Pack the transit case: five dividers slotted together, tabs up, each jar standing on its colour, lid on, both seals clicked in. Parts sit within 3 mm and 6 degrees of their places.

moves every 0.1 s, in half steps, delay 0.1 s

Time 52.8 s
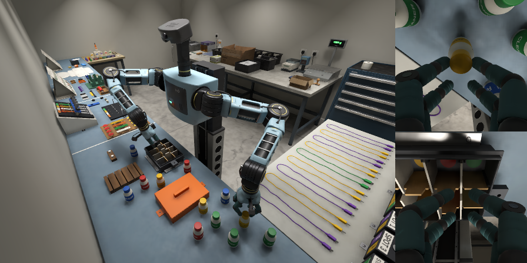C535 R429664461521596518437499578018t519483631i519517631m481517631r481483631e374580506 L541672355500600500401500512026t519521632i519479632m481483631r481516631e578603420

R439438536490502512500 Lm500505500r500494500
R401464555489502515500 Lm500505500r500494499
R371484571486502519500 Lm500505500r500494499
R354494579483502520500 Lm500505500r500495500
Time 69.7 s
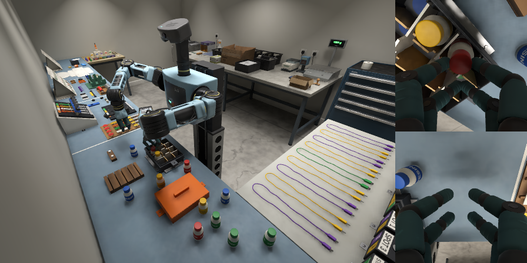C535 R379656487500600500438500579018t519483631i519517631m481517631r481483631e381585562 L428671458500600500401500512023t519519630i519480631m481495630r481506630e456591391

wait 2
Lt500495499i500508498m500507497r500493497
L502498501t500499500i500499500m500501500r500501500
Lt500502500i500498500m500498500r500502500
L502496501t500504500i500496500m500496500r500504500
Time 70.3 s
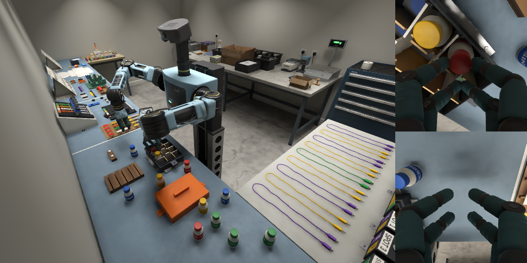C535 R379656487500600500438500579018t519483631i519517631m481517631r481483631e381585562 L428671458500600500401500512026t519520631i519478631m481494631r481508631e456591391

L502492499t500511500i500490500m500484500r500515500
L504484499t500511500i500489500m500480500r500518500
L504466499t500504500i500495500m500483500r500515500
L504446501t500499500i500502500r500509500
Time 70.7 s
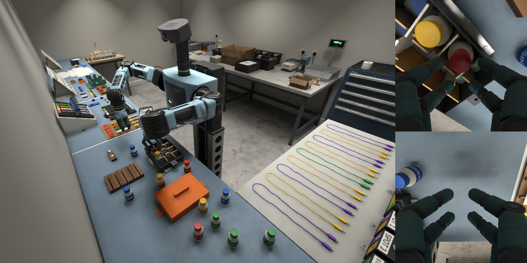C535 R379656487500600500438500579018t519483631i519517631m481517631r481483631e381585562 L428670458500600500401500512045t519530631i519469631m481479631r481522631e457591391

L502436501
L502438501
L502456499i500501500
hold
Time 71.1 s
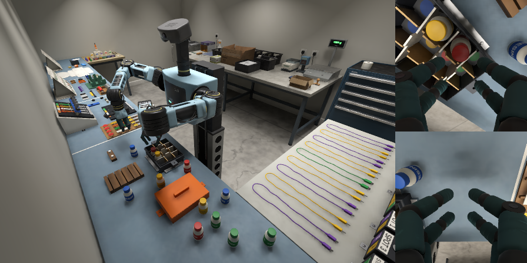C535 R379656487500600500438500579018t519483631i519517631m481517631r481483631e381585562 L428660458500600500401500512040t519528631i519472631m481472631r481527631e458586390

hold
hold
hold
hold
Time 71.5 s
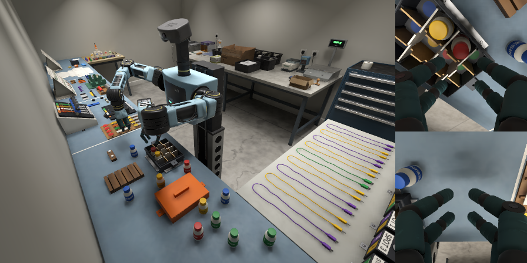C535 R379656487500600500438500579018t519483631i519517631m481517631r481483631e381585562 L428659458500600500401500512040t519528631i519472631m481472631r481528631e458585390

B494500500
B481500500
B464499500
B450499500
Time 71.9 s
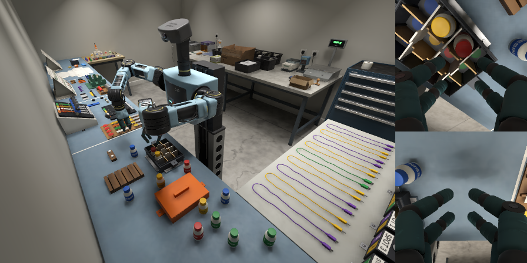C535 R382657489501600501438500579018t519483631i519517631m481517631r481483631e383585563 L430659460501600500401501512040t519528631i519472631m481472631r481528631e460585392

B442499500
B439499500
B443499500
B452499499
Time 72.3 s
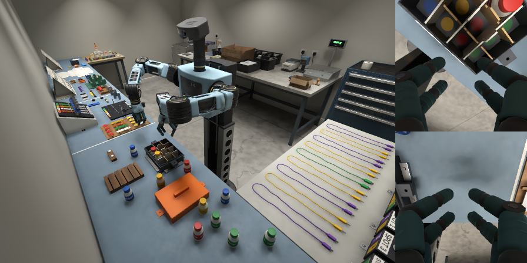C535 R404656507500600500438500579018t519483631i519517631m481517631r481483631e405585581 L453658478500600499401500512040t519528631i519472631m481472631r481528631e482585409

B465500499
B481500500
hold
hold
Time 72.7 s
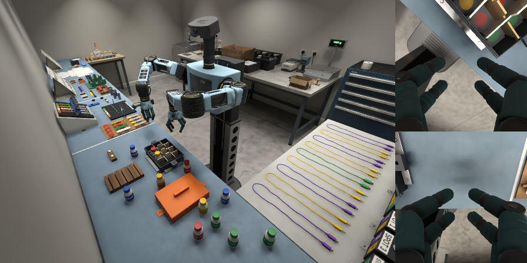C535 R412656513500600500438500579018t519483631i519517631m481517631r481483631e412585587 L460658484500600499401500512040t519528631i519472631m481472631r481528631e490585415

hold
hold
hold
hold
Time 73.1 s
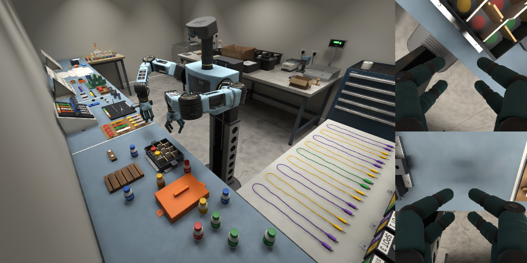C535 R410656512500600500438500579018t519483631i519517631m481517631r481483631e412585587 L459659482500600500401500512040t519528631i519472631m481472631r481528631e489585415

hold
hold
hold
hold
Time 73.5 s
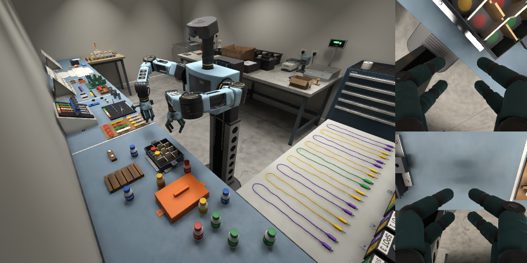C535 R410656512500600500438500579018t519483631i519517631m481517631r481483631e412585587 L459659483500600500401500512040t519528631i519472631m481472631r481528631e489585415

hold
L499500475t500501500i500499500m500499500r500501500
L492500445
L484502401
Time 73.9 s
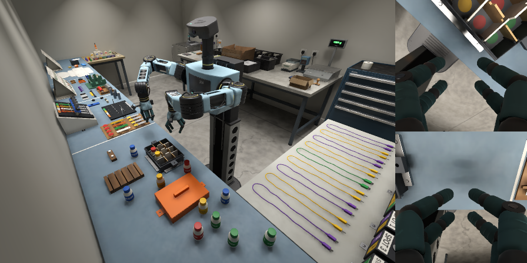C535 R410656512500600500438500579018t519483631i519517631m481517631r481483631e412585587 L459659481500600500401500512041t519529631i519472631m481472631r481528631e490585415

L479502370
L478504349
L475504337
L474504333
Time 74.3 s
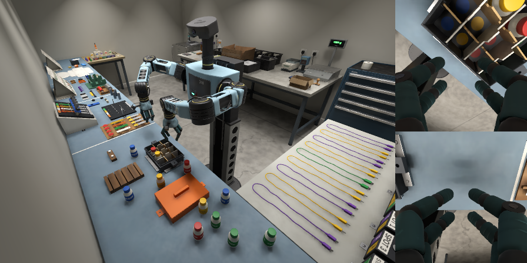C535 R410656512500600500438500579018t519483631i519517631m481517631r481483631e412585587 L455659458500600500401500512042t519529631i519471631m481471631r481528631e504585402

L473502330
L473504330
L475504331
L475510335
